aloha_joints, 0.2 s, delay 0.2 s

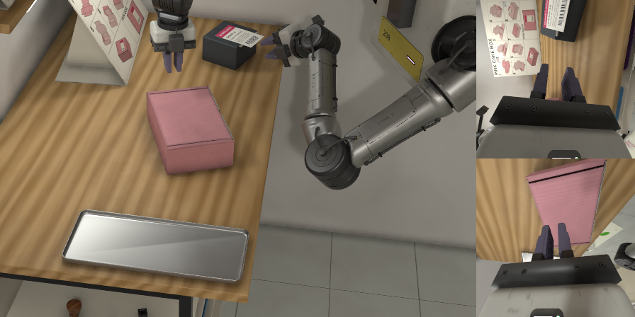R joints 109 20 -114 76 112 -78 -38, 615 -108 189, 0 0 -100, -100 4 0, 12. L joints 50 0 -79 121 14 -71 141, 326 -224 132, 42 -79 -45, -32 34 -88, 26. Torso joints 274. Base. Camera 1013 1424 1123, -28 -75 -60, -95 31 5
[0.876, -0.009, -1.387, 2.118, 0.239, -1.243, 2.464, 0.28, 1.898, 0.348, -1.986, 1.327, 1.947, -1.366, -0.658, 0.13, 0.274, 0.000, 0.000, 0.000]

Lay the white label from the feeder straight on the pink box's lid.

[0.782, -0.207, -1.505, 1.871, -0.027, -1.158, 2.518, 0.28, 1.899, 0.349, -1.986, 1.328, 1.947, -1.366, -0.658, 0.13, 0.274, 0.000, 0.000, 0.000]
